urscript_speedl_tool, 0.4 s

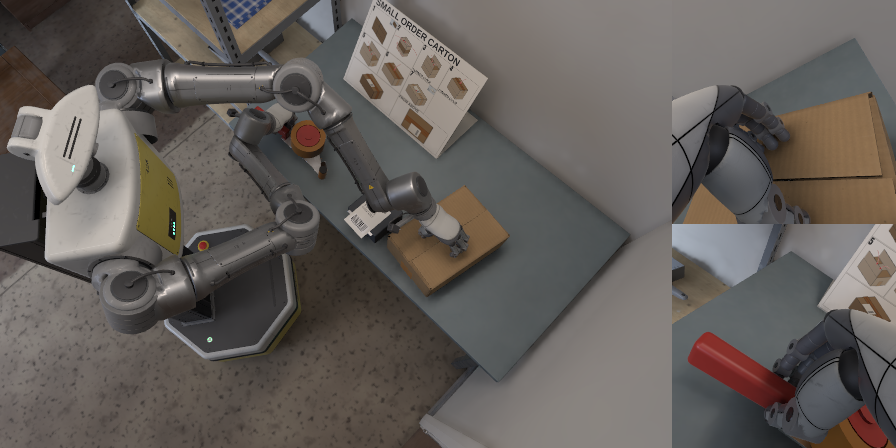R -272 1311 766, -12 99 9, 63 1 78, 16, tips 15 31 134, 27 63 136, 6 64 136, -11 65 132. L 185 1243 353, 2 100 -3, -87 3 49, 72, tips 11 -7 134, 25 -95 136, 6 -95 136, -11 -96 131. Base. Camera 1374, -7 95 32, 100 7 0

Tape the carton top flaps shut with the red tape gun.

speedl(in_tool([-0.016, 0.044, -0.109, -0.09, 0.53, 0.26]), a=5) # right
rq_move(251) # right
set_thumb([0.000, 0.000, 0.000]) # right
set_index([0.000, 0.000, 0.000]) # right
set_middle([0.000, 0.000, 0.000]) # right
set_ring([0.000, 0.000, 0.000]) # right
speedl(in_tool([0.001, -0.001, 0.000, 0.00, 0.00, 0.00]), a=5) # left
rq_move(67) # left
set_thumb([0.000, 0.000, 0.000]) # left
set_index([0.000, 0.000, 0.000]) # left
set_middle([-0.002, -0.002, 0.001]) # left
set_ring([0.000, 0.000, 0.000]) # left
set_base([0.000, 0.000, 0.000])
